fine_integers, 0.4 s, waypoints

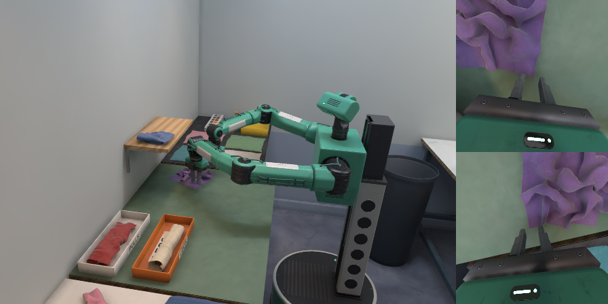R 687 -121 856, 0 1 -100, 100 -9 0, 26. L 740 65 853, 0 0 -100, -90 44 0, 29. Base. Camera 316 1724 1754, 14 -91 -39, -98 -18 5
68665,-12094,85554,-23154,-21105,-127,2582,74046,6484,85280,16572,-26679,24,2919,0,0,0

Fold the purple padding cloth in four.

68808,-11991,83058,-22923,-21409,-240,2582,74375,6395,82885,16394,-26894,84,2919,-7,24,1
